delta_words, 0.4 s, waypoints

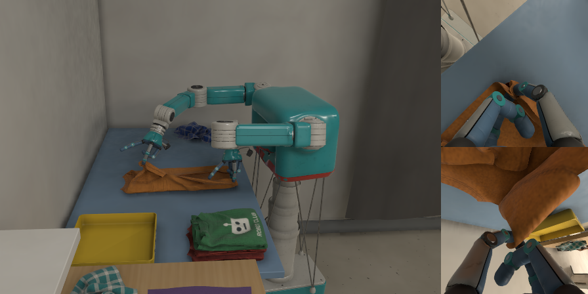R -276 661 1406, -31 76 -57, 20 -53 -82, 1, tips 0 -6 122, -17 0 79, 0 8 122, -98 0 106. L 83 745 1449, 9 91 -40, 18 -41 -89, 2, tips 0 6 122, -17 0 79, 0 -9 122, -98 0 106. Base. Camera 786, 2 38 92, 100 -4 0

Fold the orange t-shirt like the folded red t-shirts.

R right 8 up 1 near 22 ccw 2 close 1t500506496i500500501m500493497r500500500 L right 5 near 7 ccw 2 close 2t500493496i500500500m500508496r500500500 B500501490
